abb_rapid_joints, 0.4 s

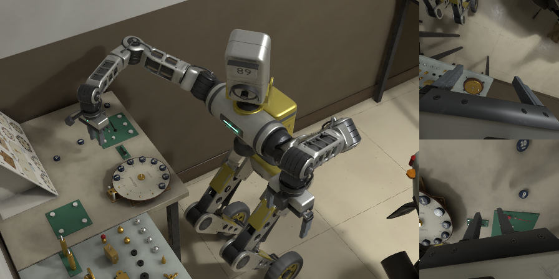R joints 123 57 -117 93 -72 91 20, 458 -327 82, 0 0 -100, 20 -98 0, 35. L joints 0 143 4 67 140 -111 -11, 325 466 334, 0 0 -100, 0 100 0, 110. Torso joints 235. Base. Camera 1021 1009 1469, -45 -55 -70, -78 62 1
T_ROB_R: MoveAbsJ [123.5,57.0,-116.9,92.6,-72.3,91.1,20.2], vmax, fine, tool0;
T_ROB_R: g_MoveTo 35.1;
T_ROB_L: MoveAbsJ [0.4,142.7,4.0,67.1,139.8,-110.6,-11.3], vmax, fine, tool0;
T_ROB_L: g_MoveTo 110.0;
Set_torso [235.0];
Set_base [0.0,0.0,0.0];

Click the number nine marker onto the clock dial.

T_ROB_R: MoveAbsJ [119.3,60.3,-118.9,78.2,-75.6,89.9,4.6], vmax, fine, tool0;
T_ROB_L: MoveAbsJ [0.2,142.8,4.1,66.8,139.9,-110.8,-11.4], vmax, fine, tool0;
Set_torso [233.8];
